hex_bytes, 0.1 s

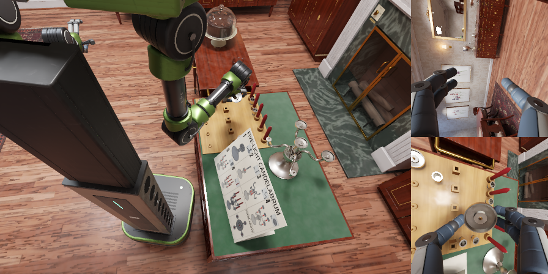R 178 807 752, 36 84 40, 84 -48 24, 49, tips 0 -32 145, 12 34 146, -12 33 147. L -560 585 926, -12 18 98, 2 98 -18, 80, tips 0 49 146, 12 -48 147, -12 -48 147. Base. Camera 1817, 2 85 53, 100 -2 0

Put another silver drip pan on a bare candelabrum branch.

6EB8657C27BF7BC720BA78008008008008008008008008008008008008008008005DB800800800800800800800800800800800800
